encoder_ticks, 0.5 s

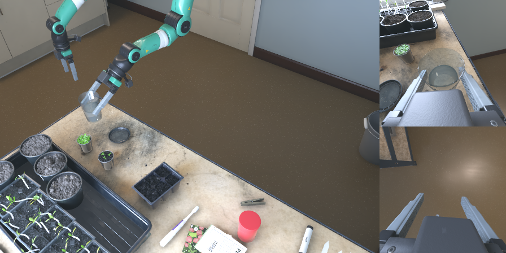R joints 0 48 7 0 -55 0, 420 -200 736, 0 0 -100, 0 -100 0, 80. L joints 1 11 80 0 -35 0, 525 212 859, 82 2 -57, 2 -100 0, 67. Torso joints 484. Base. Camera 852 1106 1637, -48 -52 -71, -74 67 0
2048,2594,2124,2048,1426,2048,80,2063,2170,2953,2046,1653,2048,67,484,0,0,2048

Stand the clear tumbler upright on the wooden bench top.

2048,2594,2123,2048,1426,2048,80,2063,2168,2952,2046,1656,2049,80,484,0,0,2048
